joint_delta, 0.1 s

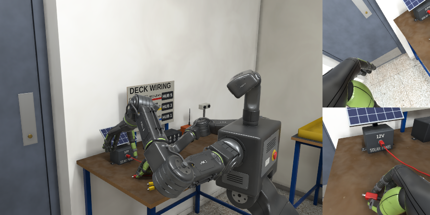R joints 82 4 -105 90 -152 81 -24, 552 94 13, 43 47 -77, 75 -67 1, 2, tips 17 34 124, 17 57 125, 6 44 67, -10 40 59, -21 39 54. L joints 26 98 11 119 97 -86 30, 361 390 282, -1 0 -100, -100 0 1, 96, tips 15 12 123, 21 -106 124, 4 -106 125, -13 -107 122, -28 -104 102. Torso joints 344. Base. Camera -366 1135 692, 58 -78 -23, -80 -60 0

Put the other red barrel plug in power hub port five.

R500500499499500500500498t500516494i502484494m500500497r500501499l500501498 L500500500500500500500500 B500500500
